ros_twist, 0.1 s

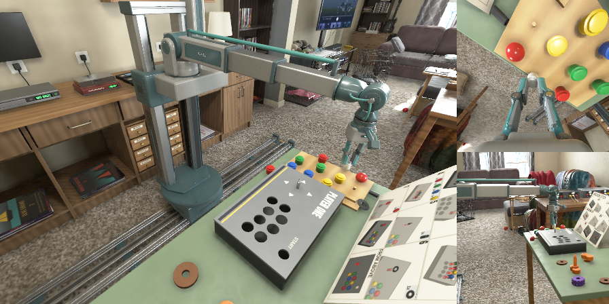R 883 67 58, 0 0 -100, -77 -64 0, 18. Base. Camera 1004 -672 513, -57 60 -57, 72 69 1

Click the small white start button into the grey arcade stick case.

twist: {linear: {x: 0.004, y: -0.109, z: 0.146}, angular: {x: 0.00, y: 0.00, z: -0.09}}
gripper: {position: 0.008}
cmd_vel: {linear: {x: 0.000, y: 0.000}, angular: {z: 0.00}}
